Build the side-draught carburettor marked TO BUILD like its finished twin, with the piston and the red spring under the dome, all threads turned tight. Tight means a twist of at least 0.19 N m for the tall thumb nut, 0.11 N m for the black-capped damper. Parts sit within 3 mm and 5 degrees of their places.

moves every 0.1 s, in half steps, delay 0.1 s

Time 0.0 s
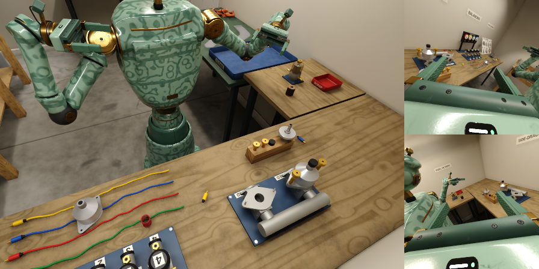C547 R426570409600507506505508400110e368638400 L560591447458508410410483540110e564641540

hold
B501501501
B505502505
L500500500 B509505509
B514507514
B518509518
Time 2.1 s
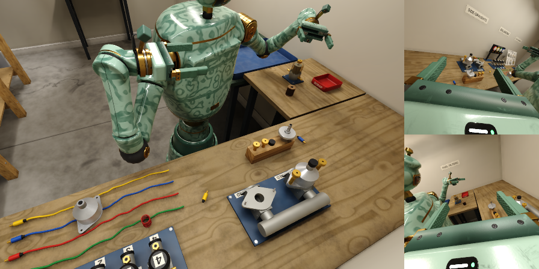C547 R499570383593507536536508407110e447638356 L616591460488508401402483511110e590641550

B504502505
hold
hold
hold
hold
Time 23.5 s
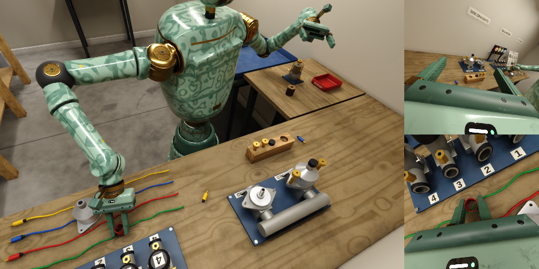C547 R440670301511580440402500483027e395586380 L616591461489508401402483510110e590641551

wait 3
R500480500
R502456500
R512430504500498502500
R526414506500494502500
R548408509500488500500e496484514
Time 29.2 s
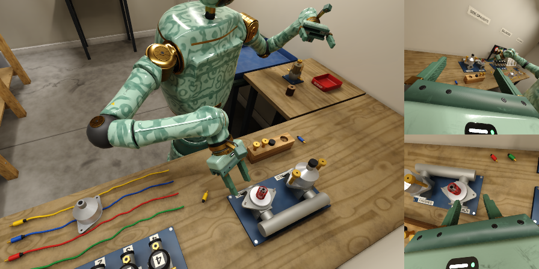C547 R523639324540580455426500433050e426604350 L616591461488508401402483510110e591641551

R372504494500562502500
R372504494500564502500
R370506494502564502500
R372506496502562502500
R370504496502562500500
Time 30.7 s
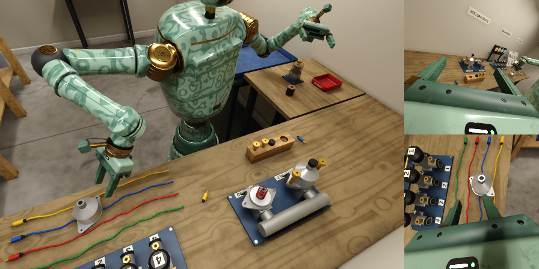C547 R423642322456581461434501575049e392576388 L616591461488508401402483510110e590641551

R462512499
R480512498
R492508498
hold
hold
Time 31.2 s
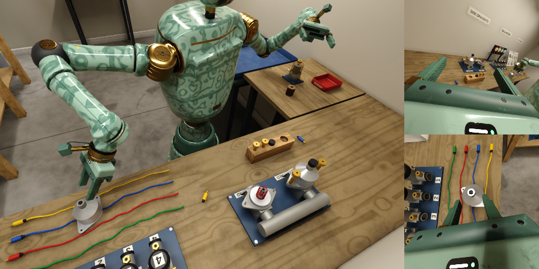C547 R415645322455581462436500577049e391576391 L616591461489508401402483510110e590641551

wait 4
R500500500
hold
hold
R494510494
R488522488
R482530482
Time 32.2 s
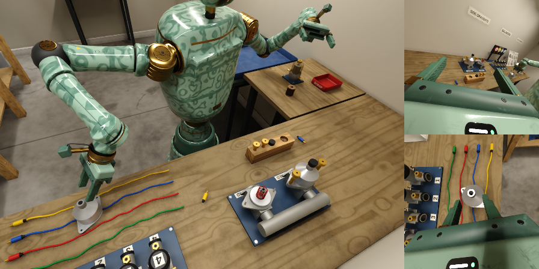C547 R414647320455581462436500577049e391577390 L616591461489508401402483510110e590641551

R480532482502500500500
R482530484
R484528486
R488522490
R492514494
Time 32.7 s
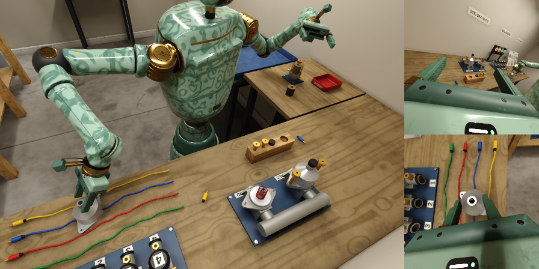C547 R410655316454581463436499577049e392580387 L616591461489508401402483510110e590641551

Re498512500
R498500500
hold
R498500500500500500460
R500500500500500500460
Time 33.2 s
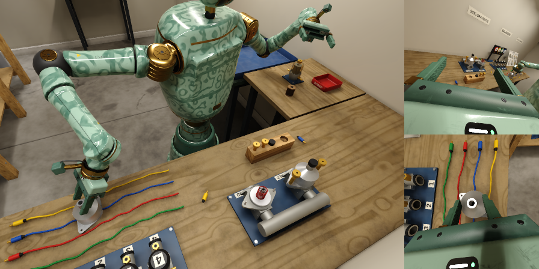C547 R409656316455581463436499577031e391581388 L616591461489508401402483510110e590641551

R500500502500500500469
hold
hold
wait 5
R500480500
R502458500
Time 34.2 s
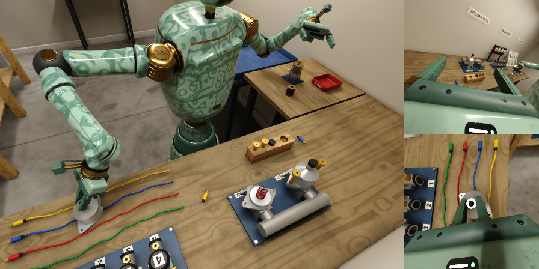C547 R409655316455581463436499577021e391581388 L616591461489508401402483510110e590641551

R516432500498496500500
R534414501498488500500
R562412501500476502500
R590420501500464502500
R608434498500452500500
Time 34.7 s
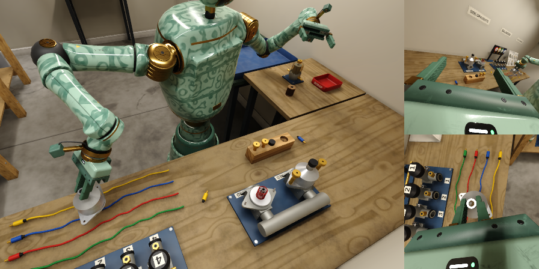C547 R422634316461581456424499565021e392575390 L616591461489508401402483510110e590641551

R616448500500442500500e506508482
R622460502498438500500
R626468502498438500500
R630476502500438500500
R632480502500438500500
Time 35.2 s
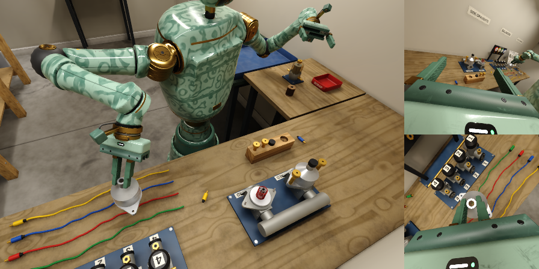C547 R454624317489581442401499517021e395578381 L616591461489508401402483510110e590641551

R632482504500438498500
R630482506500438498500
R630480508498438498500
R630480508498438498500
R630480508500438498500
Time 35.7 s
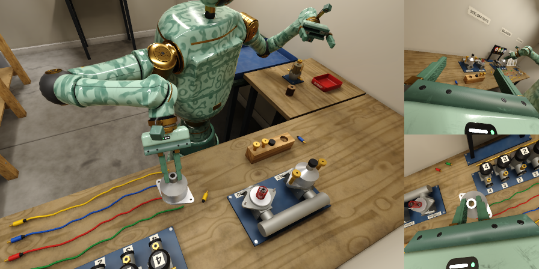C547 R489619318522581446408499462021e407588364 L616591461489508401402483510110e590641551

R630480508500436498500
R630480510498438498500e587550437
R628480512498440498500
R628480512498442498500
R626484512500446498500
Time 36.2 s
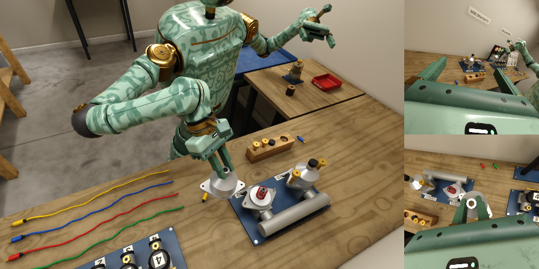C547 R523615321548581466443500418021e431601348 L616591461489508401402483510110e591641551

R620494510500458498500
R610508508500470498500
R580524507498484500500
R548534503498492500500
R520532502
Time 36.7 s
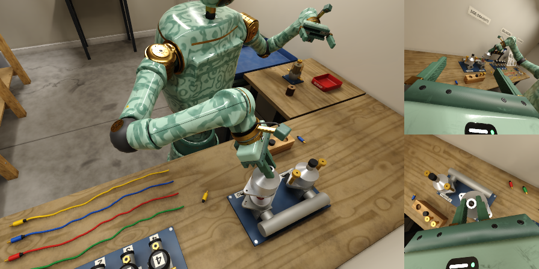C547 R548619323554581479465499406021e452605343 L617591461489508401402483510110e591641551

R506524500
hold
R500502502
hold
hold
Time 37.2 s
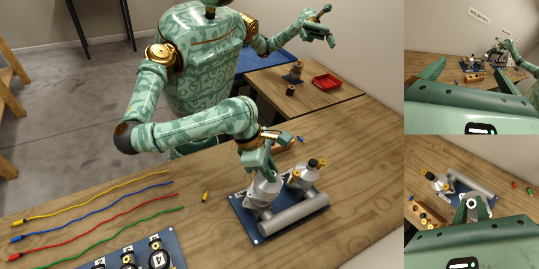C547 R549622323555581479465499406021e452607343 L617591461489508401402483510110e591641551

R498498500
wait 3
R498516502502500498500
R496534506502498498500
R496542504
R498538504
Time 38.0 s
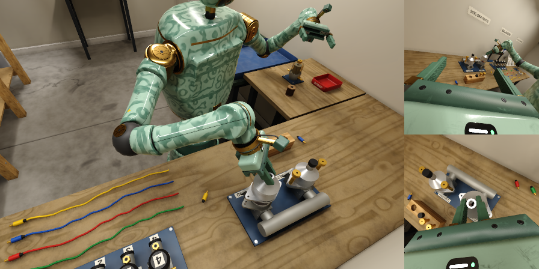C547 R548628324556581480466500406021e450610344 L616591461489508401402483510110e590641551

R500530502
R500520502
R498514500
R498512500
hold
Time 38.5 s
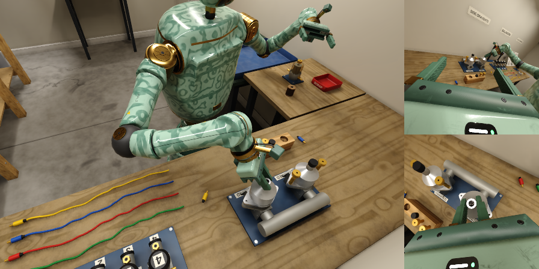C547 R548634324555581480466500406021e449613345 L616591461489508401402483510110e591641551

hold
R498498502
hold
hold
R500498500
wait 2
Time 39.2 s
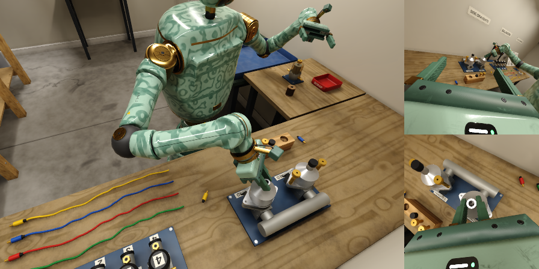C547 R548635324555581480466500406021e449613345 L617591461489508401402483510110e590641551

R498508502
R498516502
R498518500
R500514500
hold
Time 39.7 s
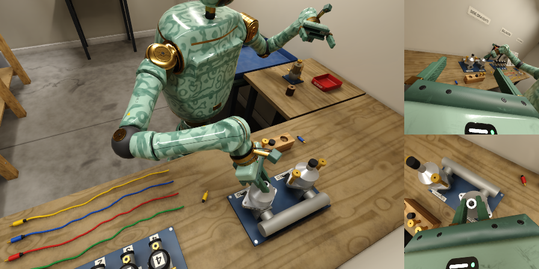C547 R548638324556581480466500406021e448614345 L617591461489508401402483510110e590641551

hold
R498504500
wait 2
R498502500502500500525
R498496500
R494480502
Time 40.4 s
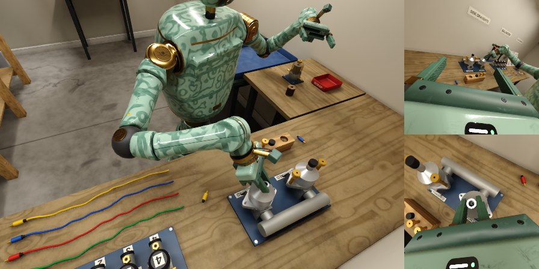C547 R548638324555581480466500406044e448614345 L617591461489508401402483510110e590641551

R490464506
R488462518498498502500
R493470532496492506500
R501488558488472518500
R509504582481450532497
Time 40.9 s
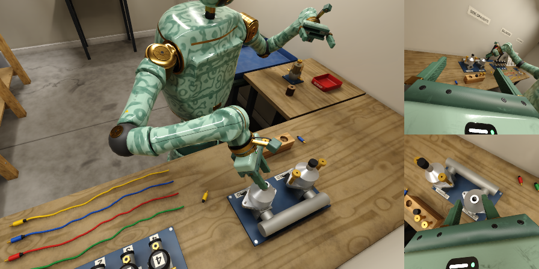C547 R546630329553582481470497405046e449609344 L616591461489508401402483510110e590641551

R513518594475430544500
R514526600475416550500
R512528602481408550500
R512526602489404548500
R512524600497404544500
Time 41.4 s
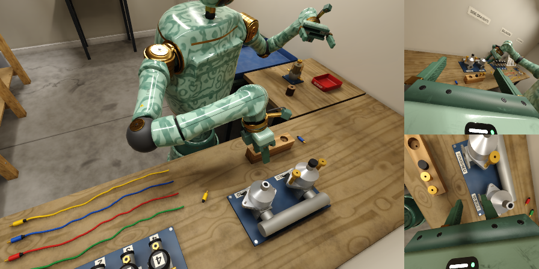C547 R549636355525596491546480414043e469599342 L617591461489508401402483510110e591641551

R512522596501410540500
R509522578502434528500
R507522558504460516500
R505520534504482506500
R502518518502494502500
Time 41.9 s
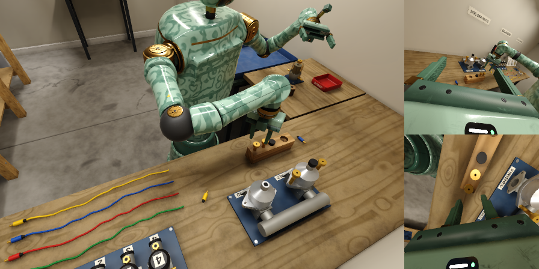C547 R552642375500600500590500457043e486595345 L617591461489508401402483510110e591641551

R502510508
hold
hold
hold
hold
R500514500
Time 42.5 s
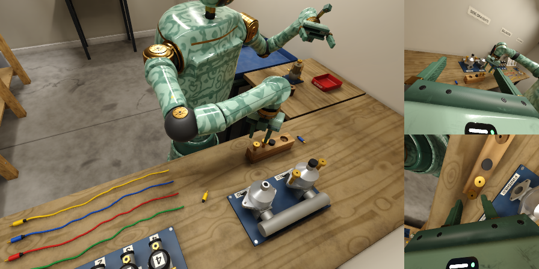C547 R552644377500600500591500458043e486596345 L617591461489508401402483510110e590641551

R500528500
R500536500
R500534498
R500528500e500524502
R500518500
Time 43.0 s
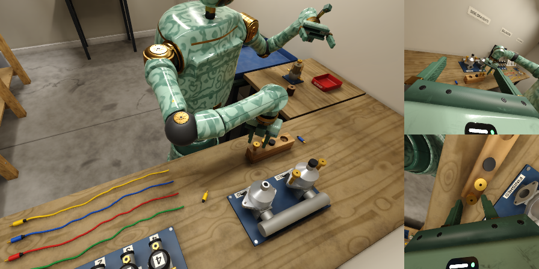C547 R552652377500600500591500458043e486601345 L617591461489508401402483510110e590641551

hold
R500502500
R498500500500500498460
R498500500500500500460
R500498500500500500465
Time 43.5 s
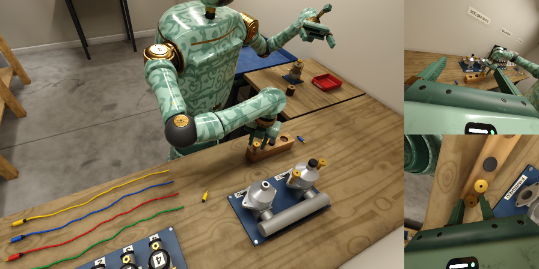C547 R552654376500600500591500458025e486602345 L616591461489508401402483510110e590641551

R500498502
hold
hold
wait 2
R500478500
R498456500
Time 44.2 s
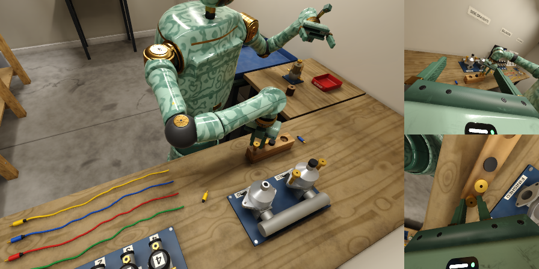C547 R552653377500600500591500458025e486601345 L617591461489508401402483510110e590641551

R498442496500496500500
R496438486500492500500
R487436458500480500500
R475440428498468500500
R468444400498458500500
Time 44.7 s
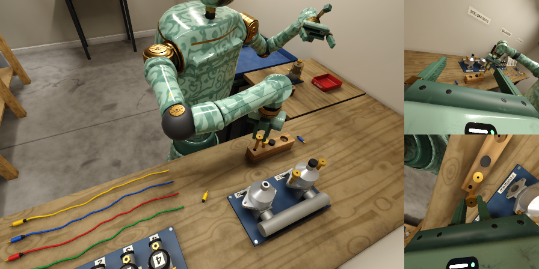C547 R551638370500600500595500468025e481590344 L617591461489508401402483510110e590641551

R464446387498452500500
R464448383498448500500
R464452383498446500500
R464462381498448500500
R464478387498452500500
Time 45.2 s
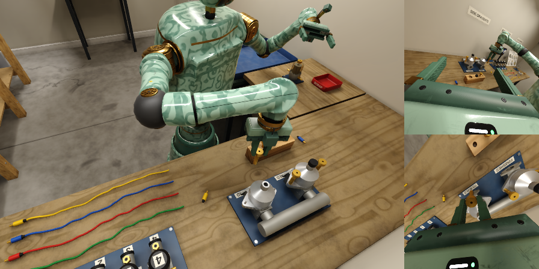C547 R541624340500600500599500513025e468578343 L617591461489508401402483510110e590641551

R468504402498460500500
R477528424498470500500
R485546450498480500500
R492554472498490500500
R496546490498496500500
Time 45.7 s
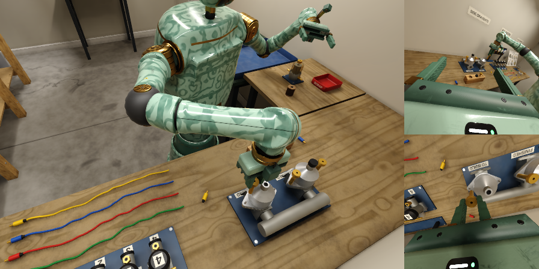C547 R535629319500600500591500541025e466581343 L617591461489508401402483510110e590641551

R500530498
hold
R500502502
hold
hold
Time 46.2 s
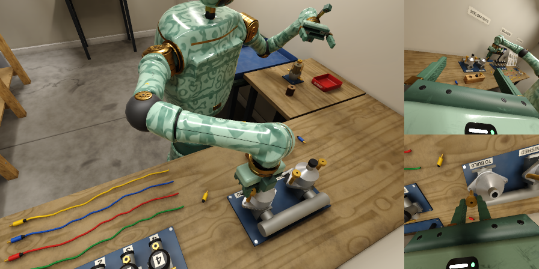C547 R535635318500600500591500542025e466583342 L616591461489508401402483510110e590641551

hold
R496504502
R492506504
R494508504
R496510502500498500500
R498510500
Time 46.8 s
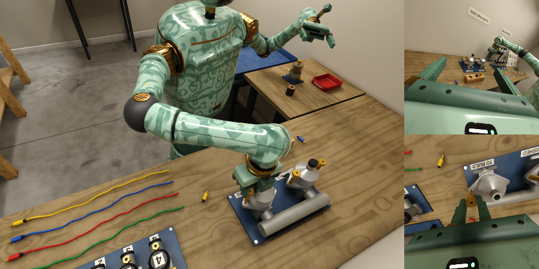C547 R534637319500600500591500542025e464584342 L616591461489508401402483510110e590641551

R500508500
hold
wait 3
R498500500
hold
hold
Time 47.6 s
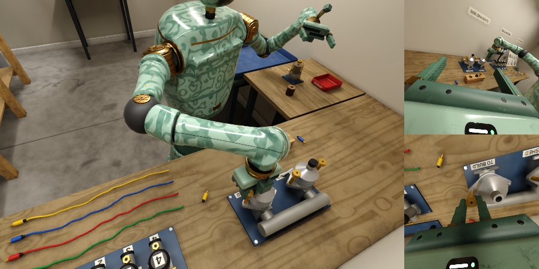C547 R534638319500600500591500542025e464584342 L617591461489508401402483510110e590641551

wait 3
R498498502
hold
hold
R498502500500508500500
R500506500500518500500e502514498
R500508500500534502500
R498506498502552502500
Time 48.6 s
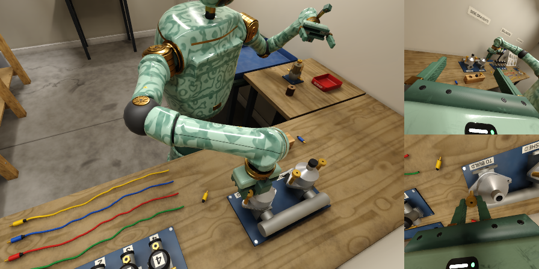C547 R534639319500600500596500530025e465586342 L617591461489508401402483510110e591641551

R496504500502582500500
R496504500502608500500
R494504500502618500500
R494504500502622502500
R494504500502622502500
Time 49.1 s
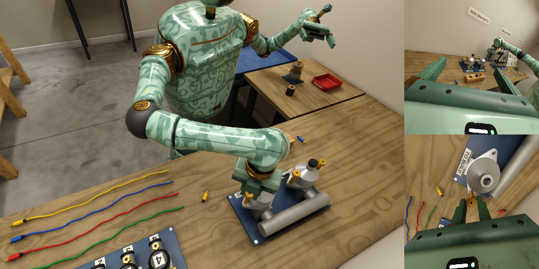C547 R534640319500600500580500440025e464589341 L617591461489508401402483510110e591641551

R494504500502622502500
R492504500502622502500
R492504500502622502500e500524500
R492504500504622502500
R492504500504622502500
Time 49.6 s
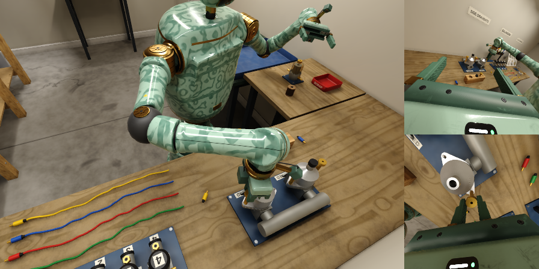C547 R534640319500600499482499402025e465594341 L617591461489508401402483510110e590641551

R492504500502622502500
R492502500502622502500
R492502500502622502500
R494502500504622500500
R494502500504622500500
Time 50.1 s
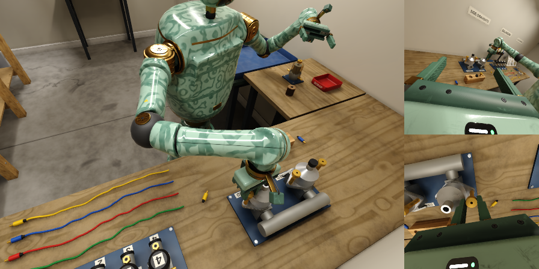C547 R534640319500600500404500473025e466598341 L617591461489508401402483510110e590641551

R494502500502622500500e500508500
R494502500502622502500
R494504500502622502500e498502500
R494504500502622502500
R494504500502622502500e498500500
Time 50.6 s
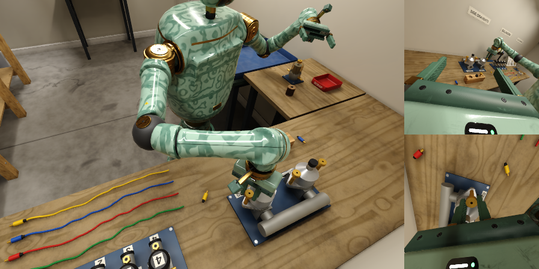C547 R535640319500600499434501575025e466600342 L617591461489508401402483510110e591641551

R494504500504622502500e498496500
R494504498504622502500e498496500
R494504498502622502500
R494502498502614502510
R494500498502570500500
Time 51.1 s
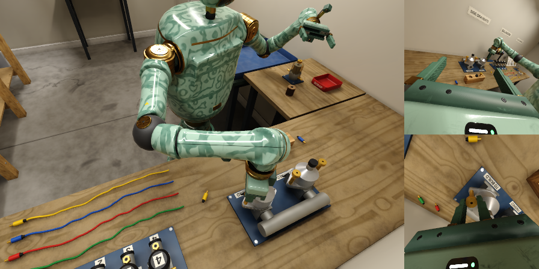C547 R534640319500600500536500593035e466601342 L617591461489508401402483510110e591641551

R498496500502516500500
R500496502500452500500
R500498504498404500500
R498500502498384500500
R498500500498382500500
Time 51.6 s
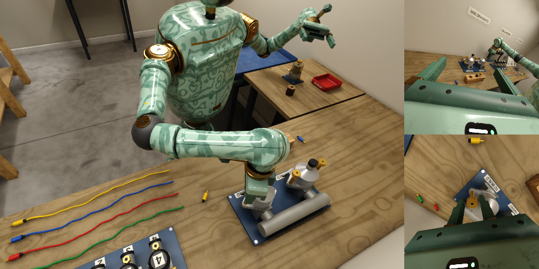C547 R534640319500600500490500600035e465599341 L616591461489508401402483510110e591641551

R500498500498380498500
R500498502498380498500
R498500502498380500500
R498500500498380500500
R500498500500380500500
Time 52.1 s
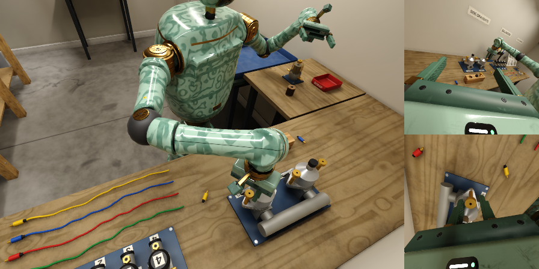C547 R534640319500600500406500535035e464593341 L616591461489508401402483510110e591641551

R500498502498380500500
R500498502498380498500
R500498500498380498500
R500500500498380498500
R500500502498380500500
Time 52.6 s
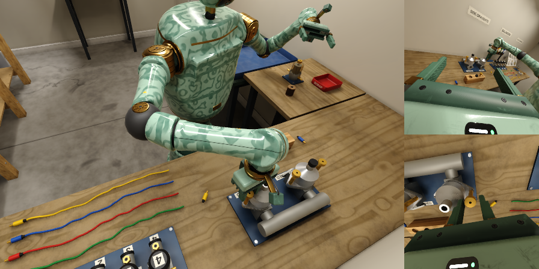C547 R534640319500600500427500432035e464589341 L616591461489508401402483510110e591641551

R500500502498380500500
R500498500498380498500
R500498500500380498500
R500498500498380500500
R500500502498380500500
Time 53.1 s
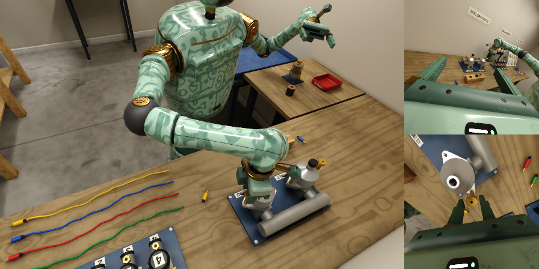C547 R534640319500600500528500404035e464585342 L616591461489508401402483510110e591641551

R500500502498380498500
R498500500498380498500
R498498500498380498500
R500498500498380500500
R500498502498390500488
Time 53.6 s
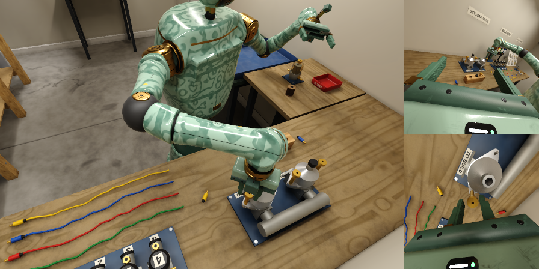C547 R534640319500600500599500483035e464582342 L616591461489508401402483510110e591641551

R500500500500432500500
R498500500500484500500
R496500500500548500500
R496500500502596502500
R496500500502618502500
